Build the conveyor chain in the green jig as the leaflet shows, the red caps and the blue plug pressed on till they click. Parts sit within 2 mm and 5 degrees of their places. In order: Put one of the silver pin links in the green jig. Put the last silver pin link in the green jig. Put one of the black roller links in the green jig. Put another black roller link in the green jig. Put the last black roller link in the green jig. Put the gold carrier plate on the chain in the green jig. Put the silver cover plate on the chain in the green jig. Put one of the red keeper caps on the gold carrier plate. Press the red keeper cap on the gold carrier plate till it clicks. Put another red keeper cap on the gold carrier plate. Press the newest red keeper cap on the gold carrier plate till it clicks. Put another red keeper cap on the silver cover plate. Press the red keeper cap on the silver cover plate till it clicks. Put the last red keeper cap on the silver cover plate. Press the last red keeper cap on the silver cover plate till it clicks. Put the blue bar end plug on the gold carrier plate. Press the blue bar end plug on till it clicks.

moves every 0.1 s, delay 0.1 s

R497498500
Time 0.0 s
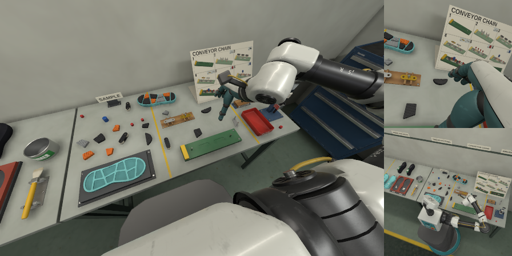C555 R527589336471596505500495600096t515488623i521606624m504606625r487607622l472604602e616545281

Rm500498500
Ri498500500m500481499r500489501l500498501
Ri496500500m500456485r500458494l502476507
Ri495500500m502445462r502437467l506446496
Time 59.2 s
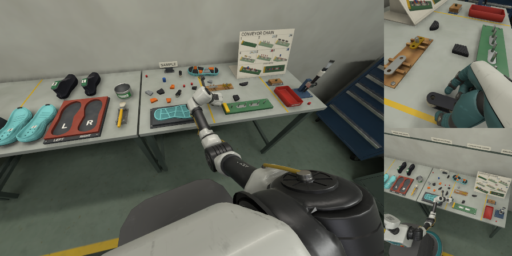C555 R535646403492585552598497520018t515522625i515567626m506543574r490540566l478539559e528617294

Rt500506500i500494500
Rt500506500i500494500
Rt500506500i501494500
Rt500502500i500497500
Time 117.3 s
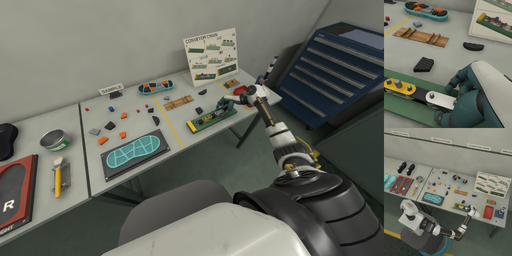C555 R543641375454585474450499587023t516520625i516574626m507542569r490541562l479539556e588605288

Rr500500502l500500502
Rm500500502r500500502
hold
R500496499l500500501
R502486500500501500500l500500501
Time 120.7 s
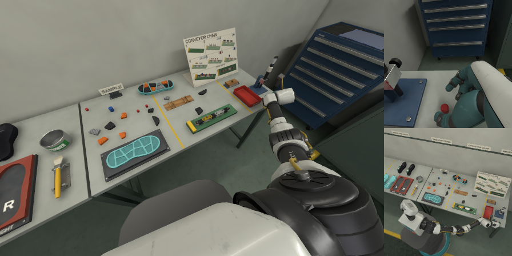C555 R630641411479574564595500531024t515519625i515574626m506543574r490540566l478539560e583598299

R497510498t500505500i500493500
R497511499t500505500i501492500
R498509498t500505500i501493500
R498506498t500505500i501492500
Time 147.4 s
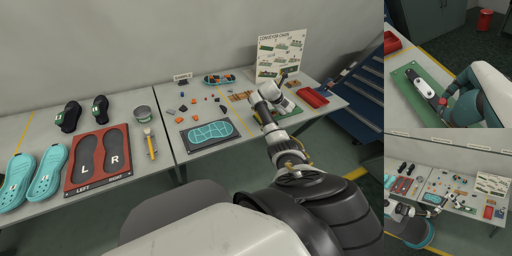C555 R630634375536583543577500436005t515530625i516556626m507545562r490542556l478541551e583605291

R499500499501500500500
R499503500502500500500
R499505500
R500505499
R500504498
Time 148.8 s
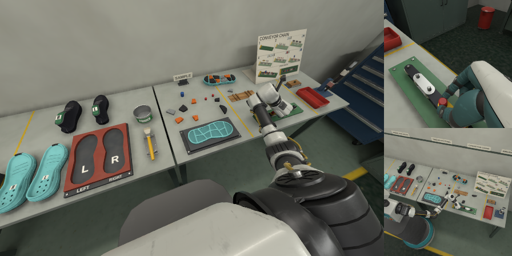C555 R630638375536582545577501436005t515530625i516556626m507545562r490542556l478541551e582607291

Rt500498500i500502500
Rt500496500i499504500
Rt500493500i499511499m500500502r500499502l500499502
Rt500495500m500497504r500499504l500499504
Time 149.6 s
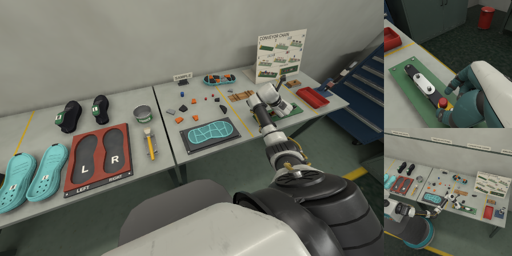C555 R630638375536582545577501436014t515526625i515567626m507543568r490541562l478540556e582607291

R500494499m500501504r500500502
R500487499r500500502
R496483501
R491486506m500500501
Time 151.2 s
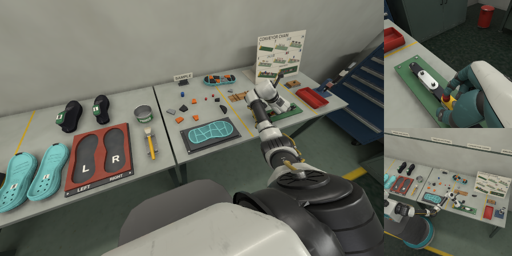C555 R627635380535582545576502436012t515526625i517564625m507543574r490540566l479539559e579606296

hold
R497518501499500504500i496504502
R496520501i496505502
Ri495506502
R496521501
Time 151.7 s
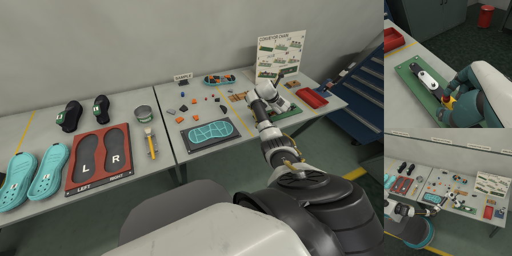C555 R628635380536582545576502435012t515527625i516564625m507543574r490540566l479539559e579606297

Ri495507501
hold
Ri495508501
R496515500499499504500t500493500i494517501
R496504501499499501500i494519501
R490495504499496500500i494520500
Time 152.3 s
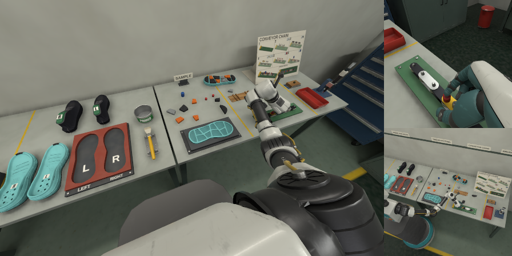C555 R628635380536582545577502436014t515525625i515565625m507544574r490540566l479539559e579606297

R479491508500489499500i495518500
R467490513501482500500i496511499
R456491516501476500500i501495500
R451495519500473500500i502489500
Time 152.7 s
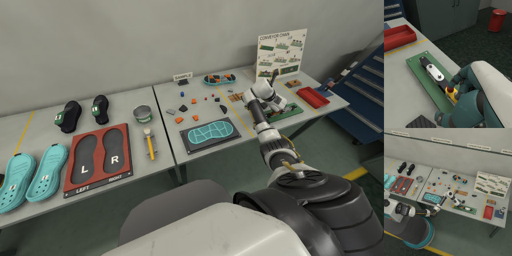C555 R617632383528582550587501450030t515520625i512586626m507544574r490540566l479539559e576609292

R450498521500471500500
R451500522500472500500i502494500
R452500521501472500500
R451499522501472500500
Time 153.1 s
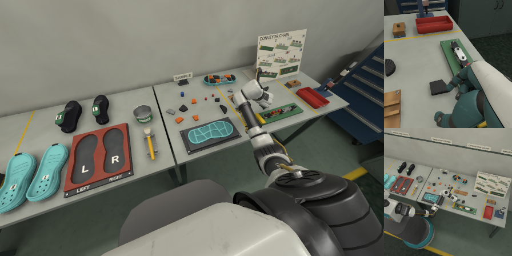C555 R597632392507582557599501487025t515519625i515575626m507543574r490540566l479539559e571614290

R452499521500472500500
R451499522500472500500
R451499522501472500500
R451499523501472500500
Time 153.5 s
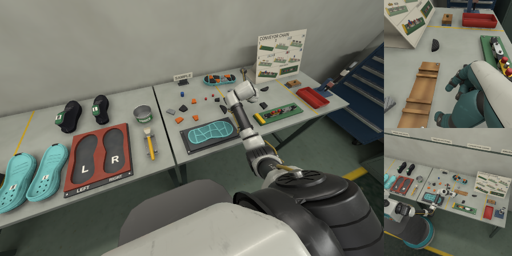C555 R576633401485582555597500525024t515520625i515574626m507543574r490540566l479539559e564616291

R452499522500472500500
R452499523500472500500
R451499523500472500500
R453501522500473500500
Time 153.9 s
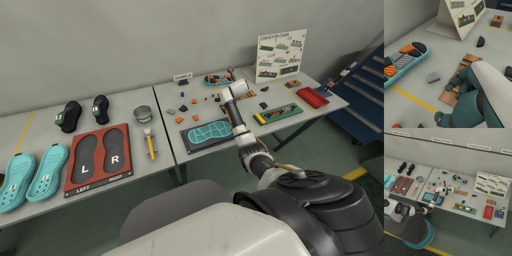C555 R559633409468582547583500556024t515520625i515574626m507543574r490540566l479539559e558615294

R454505521501474500500
R465512516501480500500
R481519508500489500500
R494518502500496500500
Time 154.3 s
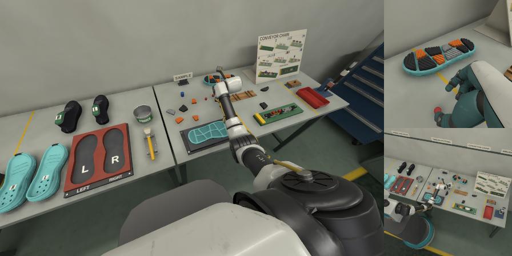C555 R540637418453582533557499582024t515520625i515574626m507543574r490540566l479539559e550611301

R499510499
hold
hold
hold
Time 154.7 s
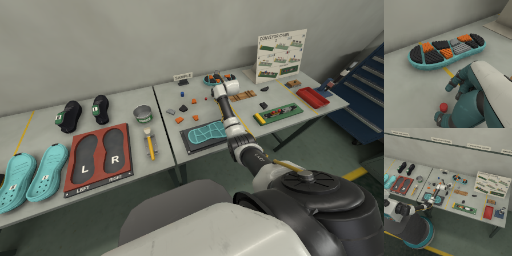C555 R539641418453582532556499583024t515520625i515574626m507543574r490540566l479539559e549612301

hold
hold
hold
R500498498
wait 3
R499504499t500505500i500494500
R499510500
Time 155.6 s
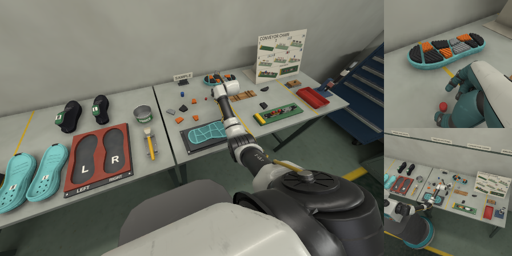C555 R539641418453582532556500583024t515520625i515574626m507543574r490540566l479539559e549612301

R498513500t500505500i500494500
R499511500500500501500t500505500i500493500
R499507499t500505500i500494500
R500504498500500500500t500505500i500493500
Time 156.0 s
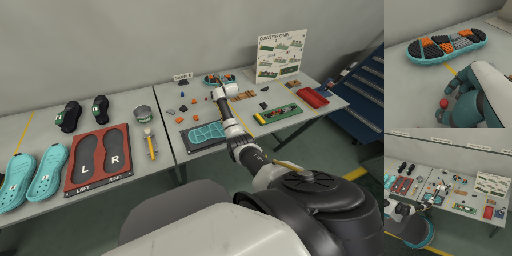C555 R539646418452582532556500583015t515525625i515567626m507543574r490540566l479539559e548612301

Rt500505500i501493500
Rt500505500i501493500
Rt499506500i501493500
Rt499503499i500496499
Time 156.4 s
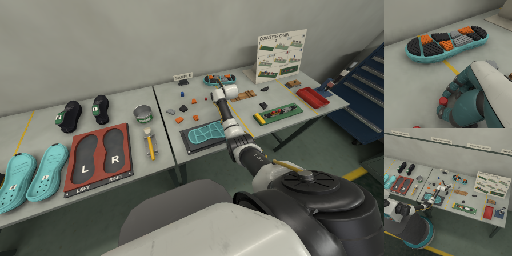C555 R539647418452582532556500583006t516530625i516559627m507543574r490540566l479539559e548612301

Rt500507498i501492497m500500499r500500498l500500499
Rt501512496i502488495m500500497r500500497l501500497
R499499499t500512496i502489496
R499491499i502491496m500500497r500500497l501501497
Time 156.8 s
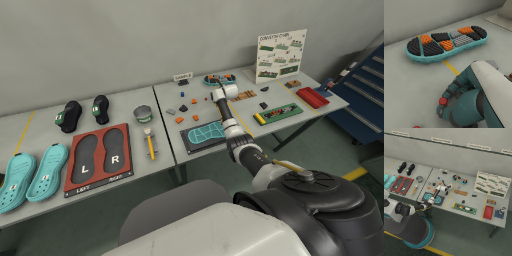C555 R539647418452582532556500583004t516531625i516557626m507544572r490540564l479539557e548612301

R499478499t499509497i501492497m500500497r500500497
R507468496500503500500t500505498i500495498m500500497l500500498
R521466489500509500500t501505499m500500497r500500497l500500498
R536473483500515500500m500500497r500501498l500501498
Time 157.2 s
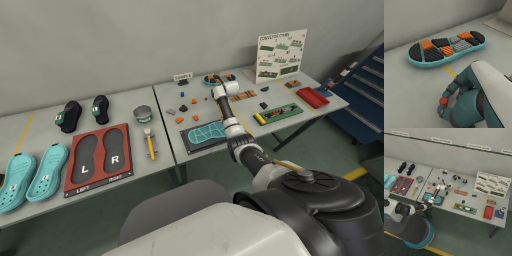C555 R540641418453582532557500582004t515531624i516558625m507544569r490540561l479540555e550612301

R545482479500519500500t501507499l500501499
R550490478500521500500t501508498i501493498
R550494478500521500500t500509498i501492498m500501498r500501499l500501499
R550494478500522500500t501510497i502490497r500501498
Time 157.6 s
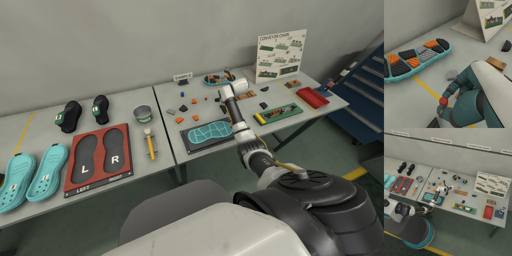C555 R557634411462582543575501566005t516531624i516558626m507544566r490541559l478540553e560614295

R549494477500522500500t501511497i502489496m500501498l500501498
R550493477500522500500t501512497i502488496m500500498r500501498
R550493478500521499500
R550494478500521499500
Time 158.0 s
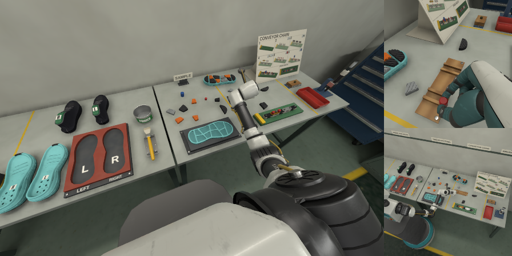C555 R580632402478582553593501537004t516531624i516557626m507545564r490542557l478542551e575613288

R550494478500522500500t501510497i502490496r499501499
R550493478500522500500t501506498i501493498
R550493478500522500500t501508498i501492498
R550494478500522500500t500506499i500495499m500500501r500499501l501499501
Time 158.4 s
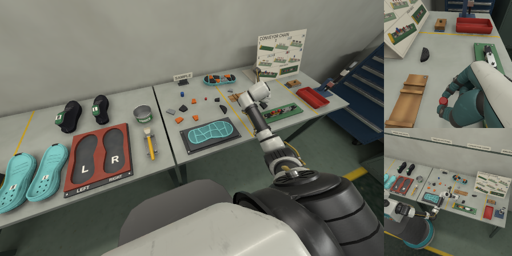C555 R598630395492582557599501512005t516531624i516557626m507545563r490543556l478542551e583610286

R550494479500522500500m500500502r500499502l501499502
R549494479499522500500i501494498m500500503r500499502
R549494479499521499500r500500502
R549496479500521499500
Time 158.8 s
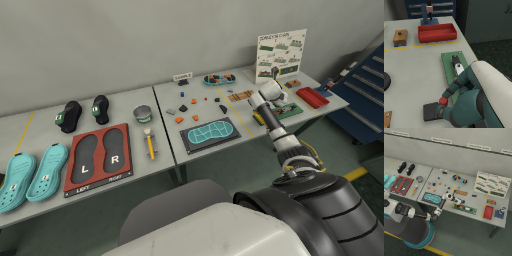C555 R619628387510582557598501482005t515531625i516558626m507545565r490542558l479541553e591604284

R546499480500520500500
R536506484500516500500
R520515491500510500500
R506518496
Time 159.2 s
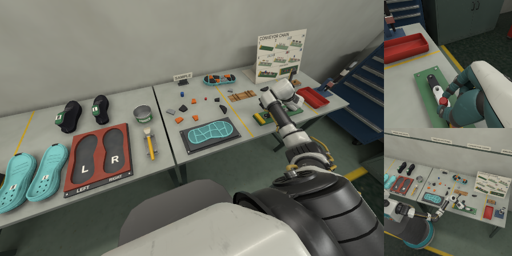C555 R639630379525582552589501455005t515531625i516558626m507545566r490542559l479541553e594600286

R500510499
hold
hold
hold
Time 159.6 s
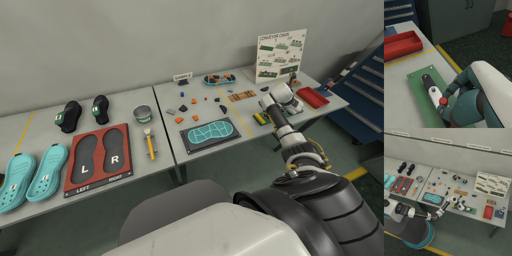C555 R640634379526582551588501453005t515531625i516558626m507545566r490542559l479541553e592601286

R500500499
R500502499
R499505499
R499505499
R499504499
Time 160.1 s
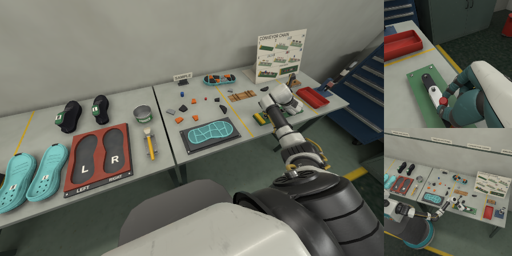C555 R641636379526582551589501453005t515531625i516558626m507545566r490542559l479541553e592601286

R499502499
R499501499
R499501499
hold
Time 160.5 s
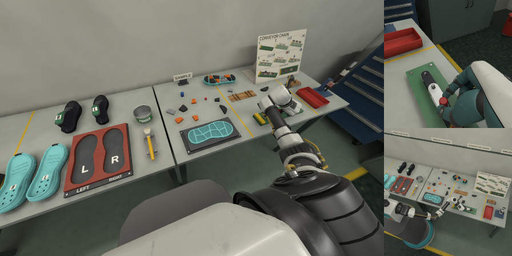C555 R641638379526582551588501453005t515531625i516558626m507545566r490542559l479541553e591602286

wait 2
Rt500503499i500497499
Rt500501500i500499500
Rt500498500i500502500
Rt500496500i500504500
Rt500493499i499510499m500500502r500500502l500500501
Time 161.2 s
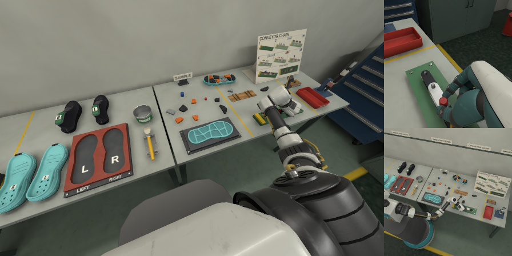C555 R640638379526582551589501453007t515529625i516559626m507545566r490542559l479541553e591602287

Rt500495499i499508499m500498504l500499504
Rt500499500m500499505r500500503
Rt500502500i500501500m499500505l501499504
Ri500499500m499500502r500500502
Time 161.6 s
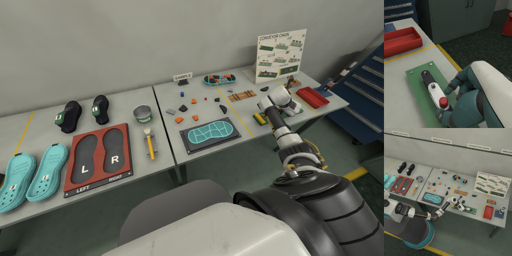C555 R640638379526582551589501453015t515525624i515568625m507543571r490542562l478540557e591602286

Rm500500502r500500502l500500502
R500493499i500499500m500500502l500500501
R500486498r500499501
R496483500r500499501
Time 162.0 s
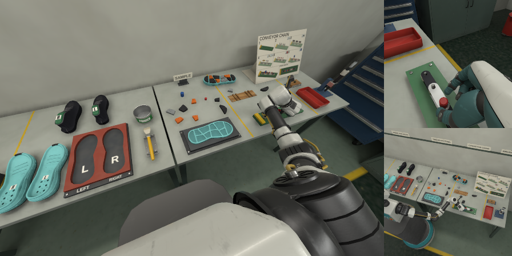C555 R641637379526582551588501453013t515527624i515567625m506543574r490542564l478539559e591602286

R490486503
R487492506r500499501
R488499506
R491505504
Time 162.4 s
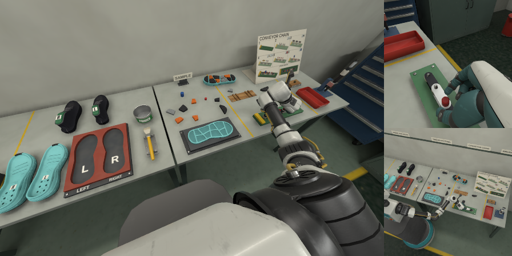C555 R637633381526582551589501453014t515527624i515567625m506543574r490541565l478539559e590602288

R496507501500500501500r500500501
R499508498500501502500
R499512497500501503500
R499516498499500503500
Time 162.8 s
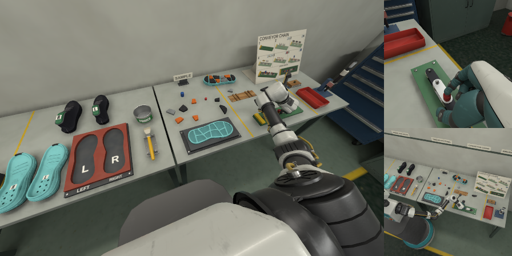C555 R636635382526582551588501453013t515527624i516566625m506543574r490540566l478539559e588603290

R498519498499500504500i498501501
R498519499
R497519499
R497519499498500504500i497504501
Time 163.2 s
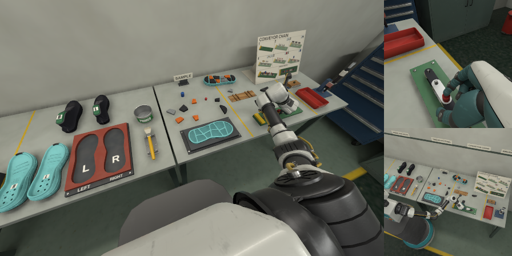C555 R638635382526581552588502453012t515527624i517563624m506544574r490540566l478539559e589603291

Ri497505501
R496519500i496506502
Ri496507502
R496521500498500505500i495508502
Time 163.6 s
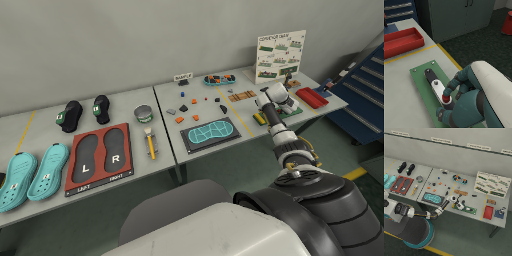C555 R638635382526582552588502453012t515527624i517563624m506544574r490540566l478539559e589603291

R496523499i495508502
Ri494509502
R496524499
Ri494510502
R496524499i494510502
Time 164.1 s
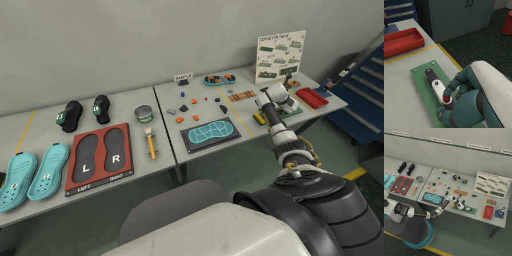C555 R638635383526582552588502453012t515527624i516564625m506544574r490540566l478539559e589603292

Ri493511502
R496517499498500504500t500493500i493520501
R497505500499500501500i493522500
R490497502499498500500i493523499
R478491505500494500500i494521499
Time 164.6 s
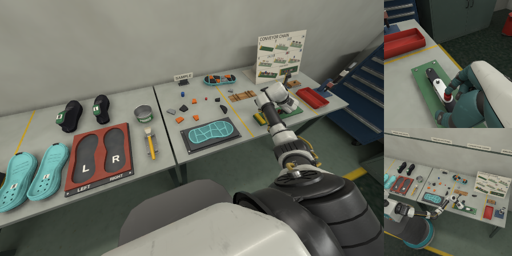C555 R636634382526582551589500454024t515520624i513576626m506544574r490540566l478539559e588603290

R463489508500490500500i496512499
R451489510501487500500i502492500
R443495511500485500500i503487500
R443498512500484500500i503488500
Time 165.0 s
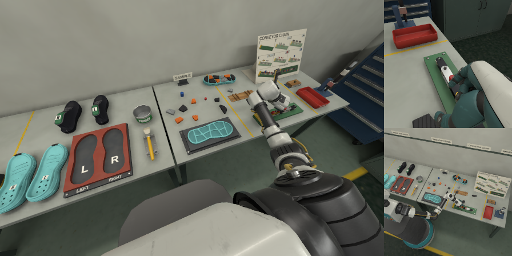C555 R620632386519582554594500467029t515520624i513583625m506544574r490540566l478539559e585606288

R443500514500484500500
R445500514500485500500
R445500513500485500500
R445499513501484500500
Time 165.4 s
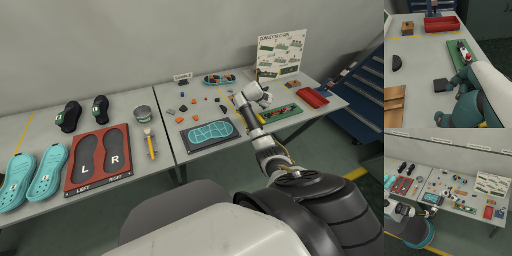C555 R597632391507582557599500488025t515520624i515575625m506544574r490540566l478539559e574613289

R444499513501484500500
R444500513500484500500
R444499513500484500500
R444499513500484500500
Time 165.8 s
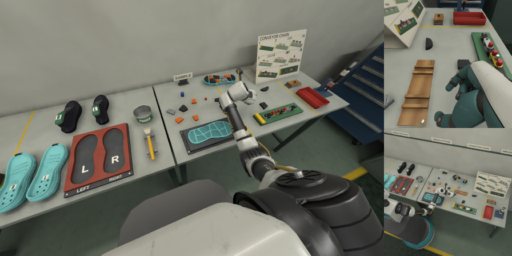C555 R572633398493582557599500513025t515520624i515575625m506544574r490540566l478539559e558618290

R444499513500485500500
R445500513500485500500
R445500514500484501500
R444499514501484501500
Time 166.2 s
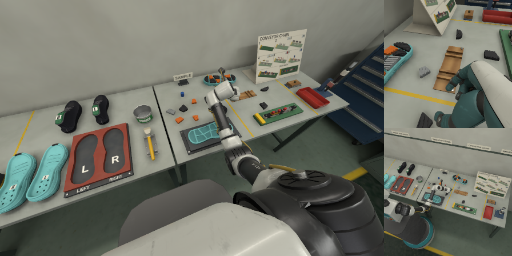C555 R552633402483582554595500531025t515520624i515575625m506544574r490540566l478539559e547619292

R445501513501485500500
R447504512500485500500
R459511509500488500500
R477519505
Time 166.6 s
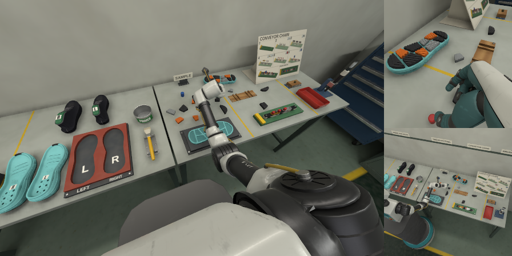C555 R530635408472582549587500550025t515520624i515575625m506544574r490540566l478539559e534618294

R491519501500498500500
R498510499
hold
hold
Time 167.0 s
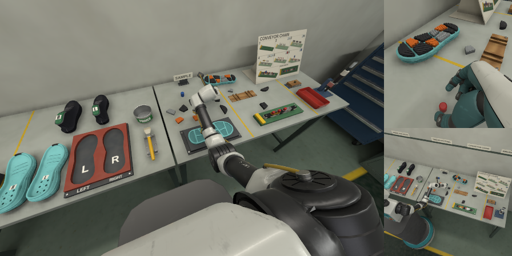C555 R526641409470582548585500553025t515520624i515575625m506544574r490540566l478539559e531617294

hold
R499503500t500503500i500496500
R499509501
R499512500t500503500i500496500
R499511499t500504500i500496500
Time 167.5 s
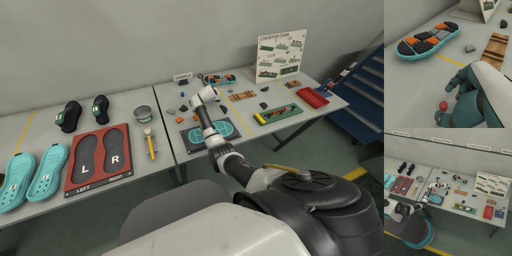C555 R526644409470582548585500553021t516522624i515572625m506544574r490540566l478539559e531617294

R499508499i500496500
R499504499t499504500i499496500
Rt499504500i499496500
Rt500504500i500495500
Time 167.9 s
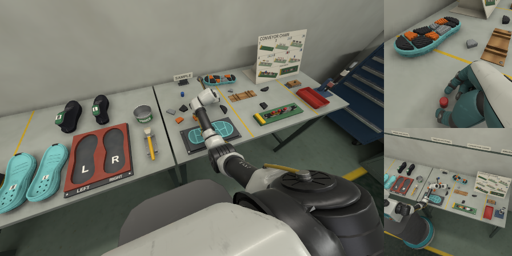C555 R526647409470582548585500553015t515525624i515568625m506544574r490540566l478539559e531618293

Rt500504500i500495500
Rt500504500i501495500
Rt500504500i501495500
Rt500504500i501495500
